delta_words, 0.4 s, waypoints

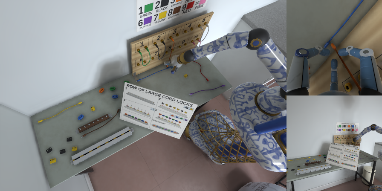R 242 948 690, -28 88 38, -54 -47 70, 25, tips 0 -21 133, 18 10 132, -18 10 132. Base. Camera 1016, 4 91 41, 100 -4 0

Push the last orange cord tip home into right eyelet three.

R left 11 down 44 away 16 tipaway 1 tipright 2 open 1t500500500i500500500m500500500 B500500500
